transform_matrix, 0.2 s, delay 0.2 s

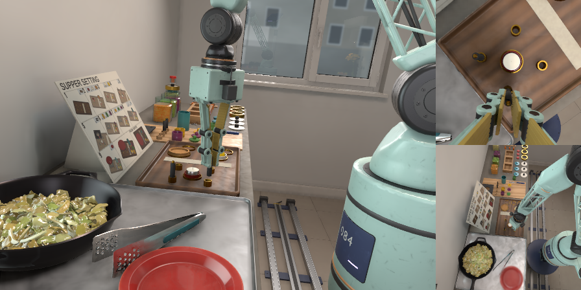R 436 -252 92, 0 0 -100, -86 -51 0, 12. Base. Camera 596 599 385, -20 -94 -28, -98 18 9
matrix: 0.506 -0.863 0.002 0.436 -0.863 -0.506 -0.005 -0.252 0.005 0.001 -1.000 0.092; gripper: 0.012
base: 0.000 0.000 0.000

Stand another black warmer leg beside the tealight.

matrix: 0.506 -0.863 0.002 0.437 -0.863 -0.506 0.003 -0.251 -0.002 -0.003 -1.000 0.089; gripper: 0.008
